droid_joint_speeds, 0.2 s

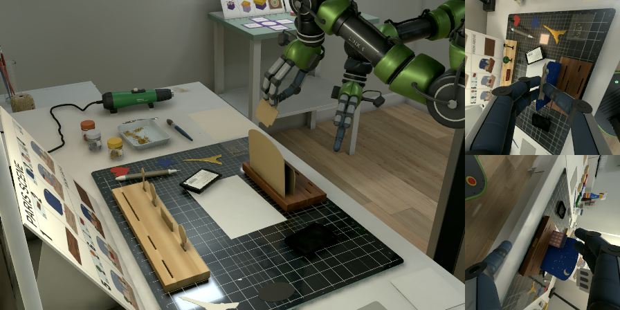R joints -20 -41 121 11 -66 -58, 245 -46 101, 28 79 -55, 6 55 83, 100, tips 0 -59 146, 12 58 147, -12 58 147. L joints -36 -4 123 15 -111 73, 411 14 216, 52 12 -85, -68 -54 -49, 0, tips 0 7 146, 12 -9 146, -12 -7 147. Torso joints 702. Base. Camera 466 1067 634, 3 -88 -47, -100 -4 0

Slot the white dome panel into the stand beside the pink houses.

[-0.01, 0.00, 0.00, 0.00, 0.00, 0.01, 0.20, 0.000, 0.000, 0.000, 0.000, 0.000, 0.000, 0.000, 0.000, 0.000, -0.10, 0.17, -0.79, -0.09, 0.13, -0.07, 1.00, 0.000, 0.000, 0.000, 0.000, 0.000, 0.000, 0.000, 0.000, 0.000, 0.000, 0.000, 0.000, 0.00]
